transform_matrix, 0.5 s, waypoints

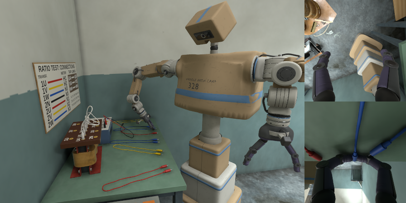R -17 -481 1, -41 36 -84, -66 -75 0, 7, tips 0 -13 129, 0 11 130. L 251 330 182, 0 0 -100, 47 -88 0, 126, tips 0 75 146, 0 -74 147. Base. Camera 880 400 531, -69 -69 -23, -70 71 -3
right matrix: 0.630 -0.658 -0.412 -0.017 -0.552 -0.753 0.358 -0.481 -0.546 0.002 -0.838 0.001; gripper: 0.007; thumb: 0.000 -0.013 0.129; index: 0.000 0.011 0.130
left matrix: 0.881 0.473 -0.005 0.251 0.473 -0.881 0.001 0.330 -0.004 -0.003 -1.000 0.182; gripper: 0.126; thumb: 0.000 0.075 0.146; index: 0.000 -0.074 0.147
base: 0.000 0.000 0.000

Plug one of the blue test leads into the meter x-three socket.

right matrix: 0.630 -0.658 -0.413 -0.017 -0.552 -0.753 0.358 -0.481 -0.546 0.002 -0.838 0.009; gripper: 0.000; thumb: 0.000 -0.006 0.125; index: 0.000 0.000 0.124
left matrix: 0.881 0.473 -0.004 0.251 0.473 -0.881 0.000 0.330 -0.004 -0.003 -1.000 0.182
base: 0.000 0.000 0.001
